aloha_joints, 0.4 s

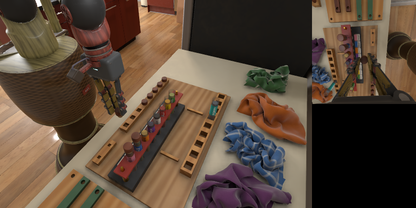R joints 24 8 32 99 1 37 -104, 513 -216 203, 6 -1 -100, -98 20 -6, 24. Torso joints 253. Camera 759 -543 595, -25 67 -70, 95 31 -4
[0.427, 0.144, 0.567, 1.723, 0.024, 0.644, -1.816, 0.19, 0.253]

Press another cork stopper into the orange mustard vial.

[0.399, 0.312, 0.511, 1.526, 0.022, 0.724, -1.785, 0.12, 0.253]
